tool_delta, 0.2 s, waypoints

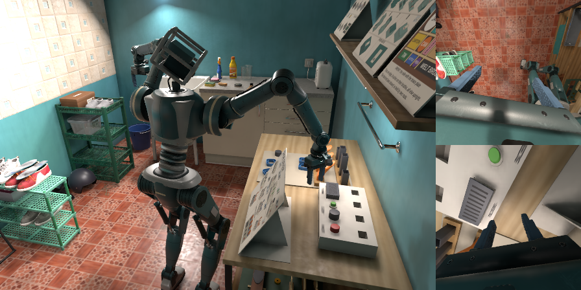R 420 740 1174, 0 100 0, -90 0 -43, 55. L -475 458 1847, 0 100 0, 87 0 -49, 110. Base. Camera 870, -1 43 90, 100 3 0

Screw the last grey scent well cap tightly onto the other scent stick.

R444484499500499427503 L500500500 B501500500
